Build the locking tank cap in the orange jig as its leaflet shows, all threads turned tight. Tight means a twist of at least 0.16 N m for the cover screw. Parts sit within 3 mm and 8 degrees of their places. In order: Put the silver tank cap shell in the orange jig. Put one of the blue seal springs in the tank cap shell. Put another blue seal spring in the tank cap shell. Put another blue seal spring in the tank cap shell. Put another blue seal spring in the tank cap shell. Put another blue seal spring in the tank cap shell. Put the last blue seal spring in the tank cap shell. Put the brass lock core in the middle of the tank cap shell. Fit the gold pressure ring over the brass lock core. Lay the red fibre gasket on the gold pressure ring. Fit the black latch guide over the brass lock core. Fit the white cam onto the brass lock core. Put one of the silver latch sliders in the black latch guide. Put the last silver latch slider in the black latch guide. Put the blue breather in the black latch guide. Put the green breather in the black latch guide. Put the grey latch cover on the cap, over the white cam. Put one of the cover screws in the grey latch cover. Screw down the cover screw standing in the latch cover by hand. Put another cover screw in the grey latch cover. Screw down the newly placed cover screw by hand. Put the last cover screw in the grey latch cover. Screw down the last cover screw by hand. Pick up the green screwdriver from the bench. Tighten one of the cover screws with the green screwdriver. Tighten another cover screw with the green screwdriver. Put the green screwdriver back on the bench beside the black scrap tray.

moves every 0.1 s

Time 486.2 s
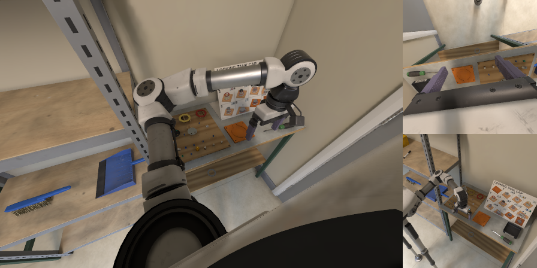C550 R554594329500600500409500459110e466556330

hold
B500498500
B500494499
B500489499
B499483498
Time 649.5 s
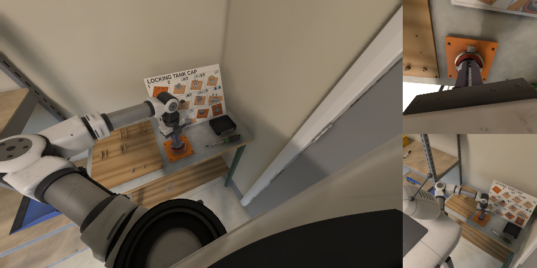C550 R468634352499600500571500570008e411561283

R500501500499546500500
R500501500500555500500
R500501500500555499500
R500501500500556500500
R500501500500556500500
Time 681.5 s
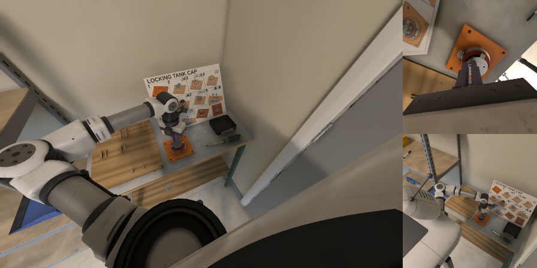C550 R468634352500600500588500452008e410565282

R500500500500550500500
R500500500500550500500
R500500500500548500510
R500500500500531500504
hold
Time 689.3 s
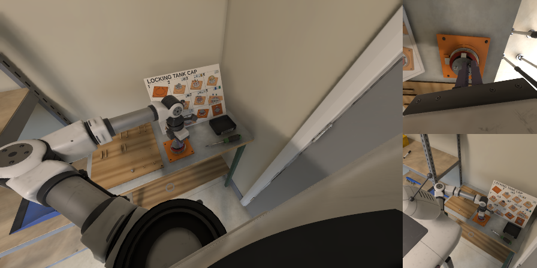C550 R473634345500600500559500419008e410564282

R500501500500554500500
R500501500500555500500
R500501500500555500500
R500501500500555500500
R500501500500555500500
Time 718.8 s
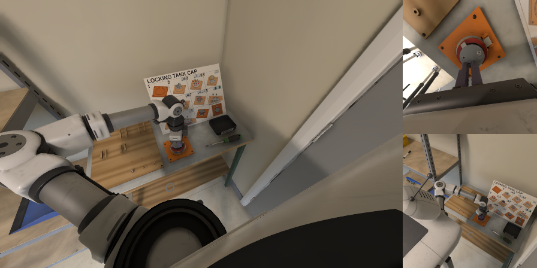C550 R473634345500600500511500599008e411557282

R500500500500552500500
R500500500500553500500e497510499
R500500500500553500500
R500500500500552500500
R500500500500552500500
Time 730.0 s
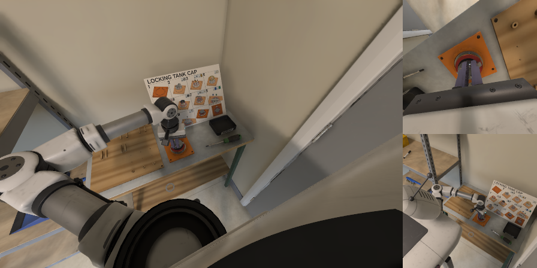C550 R468635343500600500400500495008e407568277

R500501500500556500500
R500501500500552500510
R500501500500533500504
R500501500500513500500
hold
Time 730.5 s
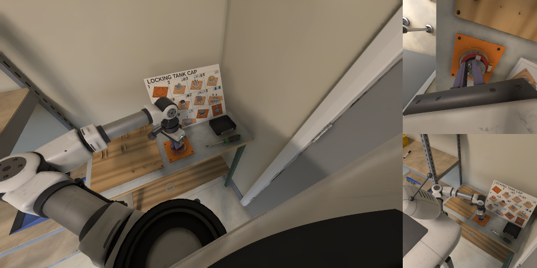C550 R468635343500600499421500561012e407569277

hold
hold
R500496500
R500494500500496500500
R500495500500478500500e499500498
R500498500500459500500
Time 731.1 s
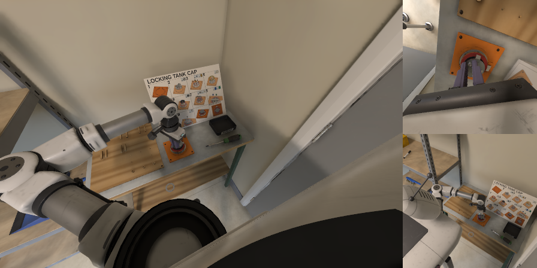C550 R468633343500600500414500550012e407568277

R500500500500449500500
R500500500500447500500
R500500500500447500500
R500500500500447500500
R500500500500447500500
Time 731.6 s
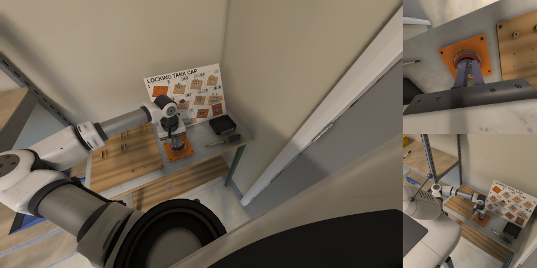C550 R468632343500600500409500458012e408565276

R500500500500447500500e500498500
R500500500500446500500
R500500500500446500500
R500500500500447500500
R500500500500447500500
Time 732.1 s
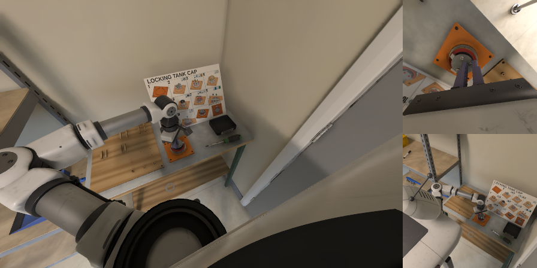C550 R468633343500600500485500401012e408563276

R500500500500447500500
R500500500500447500500
R500500500500447500500
R500500500500447500500e501498501
R500500500500447500500
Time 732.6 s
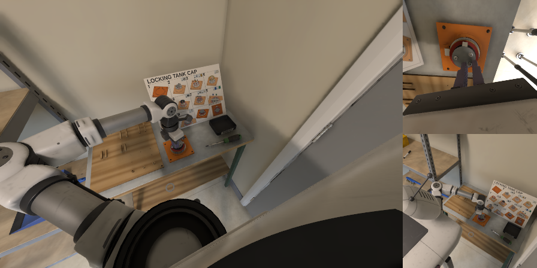C550 R468633343500600500574500433012e409560277

R500500500500447500500
R500500500500447500500
R500500501500447500500
R500500500500447500500
R500500500500447500500
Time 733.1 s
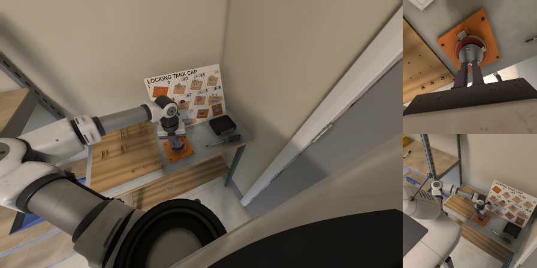C550 R468633343500600500597500524012e409556277

R500500500500447500500
R500500500500447500500
R500500500500447500500
R500499500500447500500
R500500500500447500500e503492501
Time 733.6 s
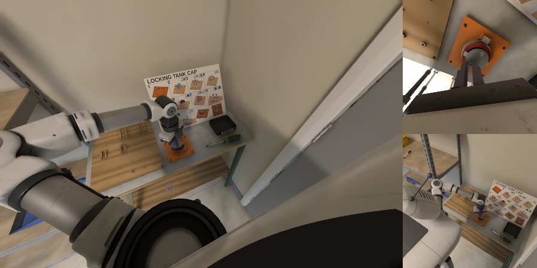C550 R468633343500600500534500594012e411550277

R500500500500447500500
R500500500500447500500
R500500500500450500500
R500503500500468500500
R500506500
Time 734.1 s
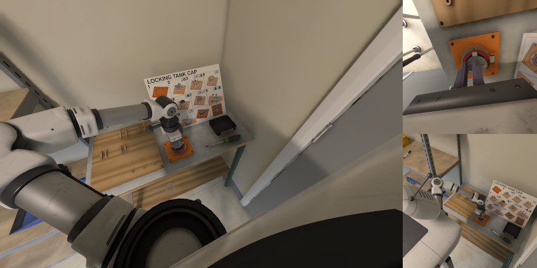C550 R468634343500600500451500587012e413546277

hold
hold
R500500500500500500488
hold
hold
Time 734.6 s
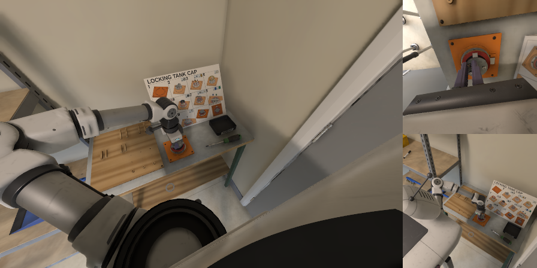C550 R468635343500600500449500586008e413546278

hold
hold
hold
R500500500500522500500
R500500500500544500500
R500500500500552500500
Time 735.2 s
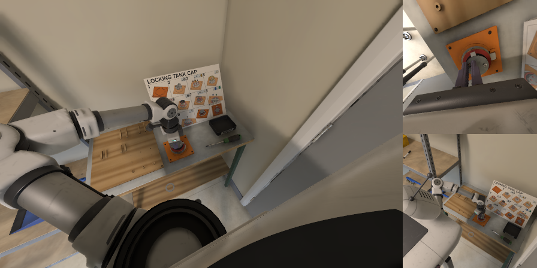C550 R468635343500600500479500598008e412548278

R500500500500553500500e496513500
R500500500500553500500
R500500500500553500500
R500500500500553500500
R500500500500553500500
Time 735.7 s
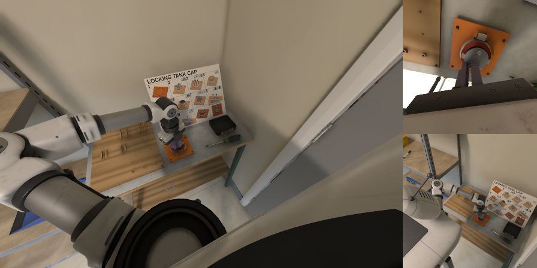C550 R468635343500600500569500572008e410554277

R500500500500553500500
R500500500500553500500
R500500500500553500500
R500500500500553500500
R500500500500553500500
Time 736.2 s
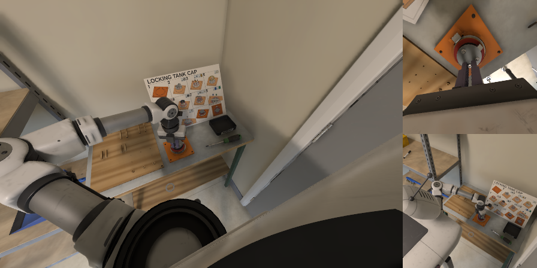C550 R468635343500600500598500483008e409557277

R500500500500553500500
R500500500500553500500
R500500500500553500500e498510499
R500500500500553500500
R500500500500553500500
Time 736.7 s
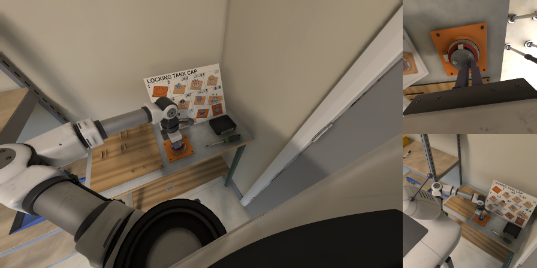C550 R468634343500600500540500408008e408561277

R500500500500554500500
R500500500500554500500
R500500500500553500500
R500500500500553500500
R500500500500553500500
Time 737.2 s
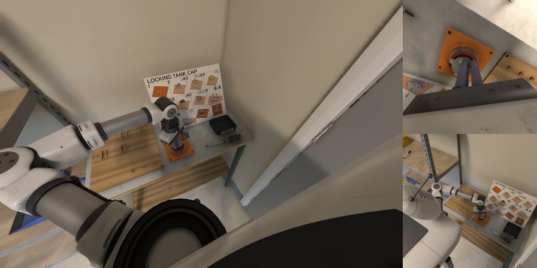C550 R468634343500600500446500416008e408564277

R500500500500553500500
R500500500500553500500
R500500500500553500500
R500500500500553500500
R500500500500553500500
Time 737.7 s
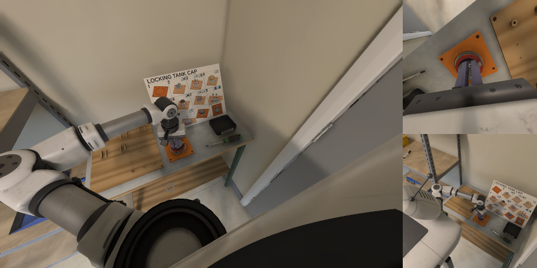C550 R468634343500600500400500498008e408566276

R500500500500553500500
R500500500500550500510
R500500500500532500504
hold
hold
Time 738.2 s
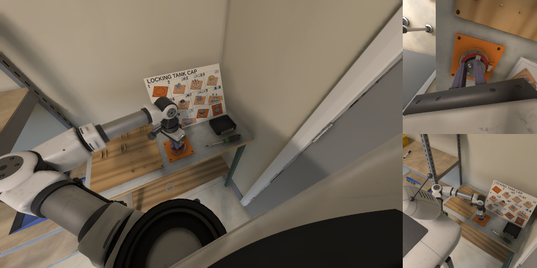C550 R468634343500600500421500561012e407567277

hold
hold
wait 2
R500497500
R500494500500497500500
R500495500500478500500
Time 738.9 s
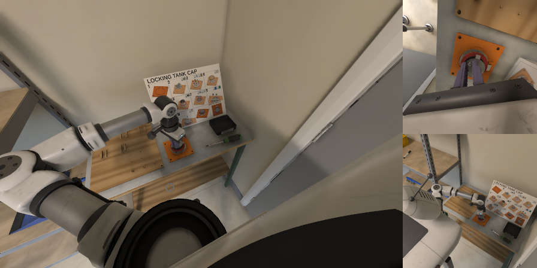C550 R468633343500600500418500557012e407566276

R500498500500459500500
R500500500500449500500e500498500
R500500500500447500500
R500500500500447500500
R500500500500447500500
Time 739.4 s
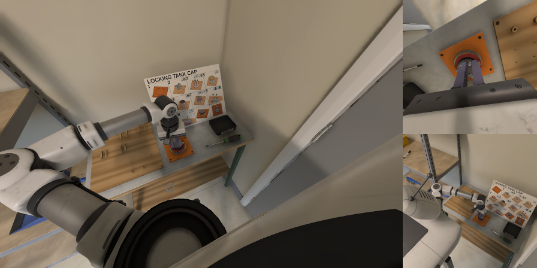C550 R468633343500600500406500467012e408564276

R500500500500447500500
R500500500500447500500
R500500500500447500500
R500500500500447499500
R500500500500447499500
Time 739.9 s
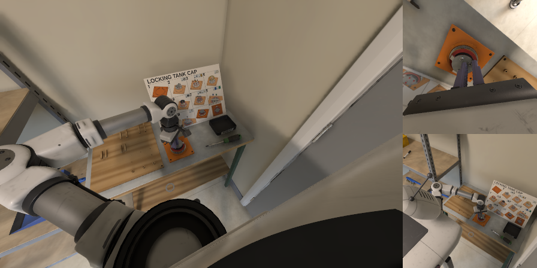C550 R468633343500600500475500403012e408561277

R500500500500446500500
R500500500500446500500e501496500
R500500500500447500500
R500500500500447500500
R500500500500447500500
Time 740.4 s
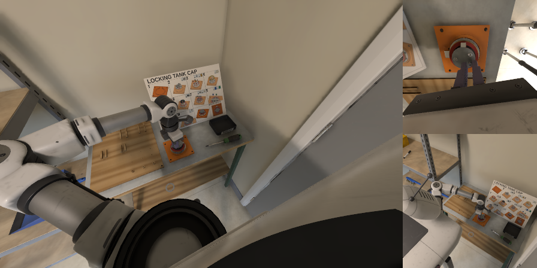C550 R468633343500600500567500426012e409558277

R500500500500447500500
R500500500500447500500
R500500500500447500500
R500500500500447500500
R500499500500447500500
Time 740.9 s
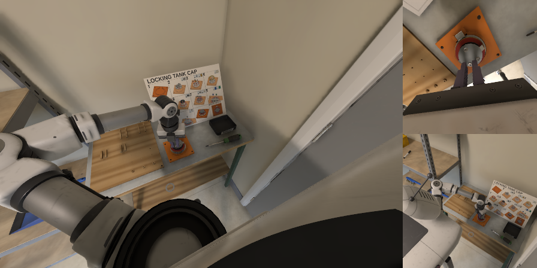C550 R468633343500600500599500515012e410553277

R500499500500447500500e503492501
R500500500500447500500
R500500500500447500500
R500500500500447500500
R500500500500447500500e499503500
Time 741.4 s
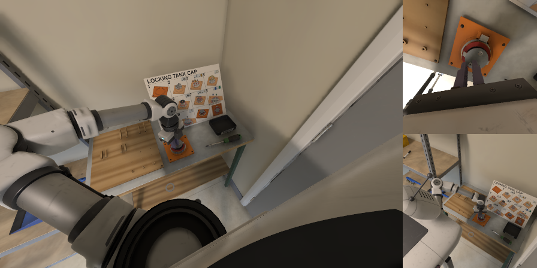C550 R468633343500600500543500590012e412548277

R500500500500447500500e497510500
R500500500500447500500
R500500500500447500500
R500500500500450500500
R500503500500468500500
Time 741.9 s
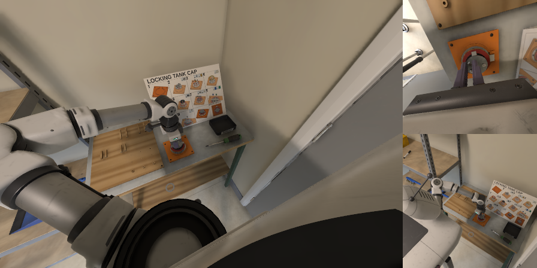C550 R468633343500600500453500588012e412547277

R500506500
hold
hold
R500500500500500500488
hold
hold
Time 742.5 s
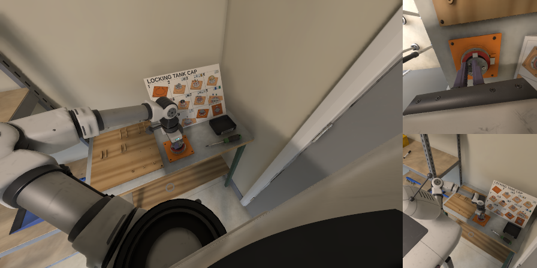C550 R468634343500600500449500586012e413547278

hold
hold
hold
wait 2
R500500500500522500500e497508500
R500500500500544500500
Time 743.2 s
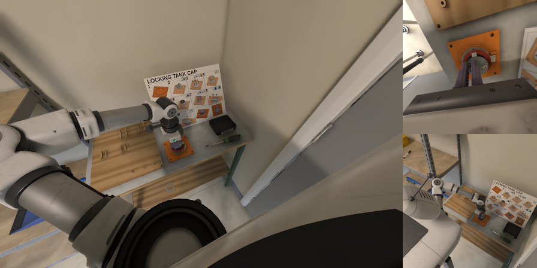C550 R468635343500600500469500595008e412548278

R500500500500552500500
R500500500500553500500
R500500500500553500500
R500500500500553500500
R500500500500553500500
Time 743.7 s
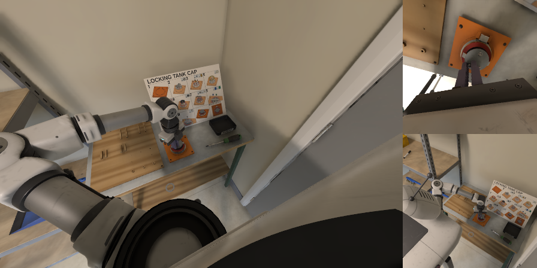C550 R468635343500600500562500579008e410553277

R500500500500553500500
R500500500500553500500
R500500500500553500500
R500500500500553500500
R500500500500553500500e497512499
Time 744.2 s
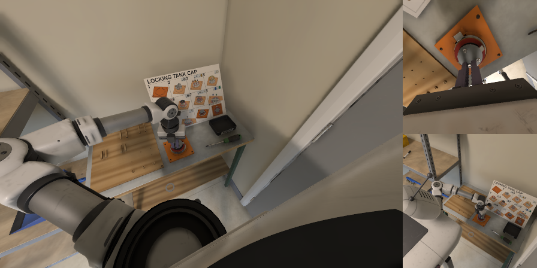C550 R468635343500600500600500492008e409557277

R500500500500553500500
R500500500500553500500
R500500500500553500500
R500500500500553500500
R500500500500554500500
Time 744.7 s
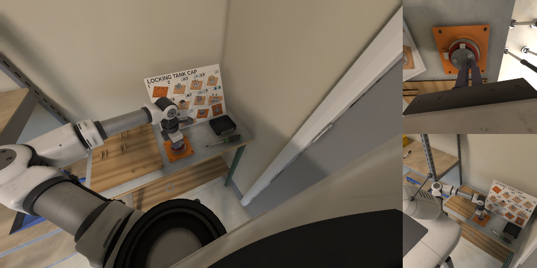C550 R468635343500600500549500413008e408561277

R500500500500554500500
R500500500500553500500
R500500500500553500500
R500500500500553500500
R500500500500553500500
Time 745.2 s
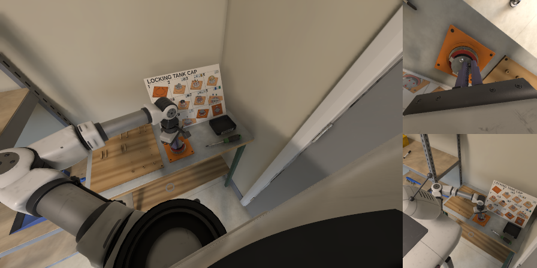C550 R468635343500600500454500411008e408564277

R500500500500553500500
R500500500500553500500
R500500500500553500500
R500500500500553500500
R500500500500553500500
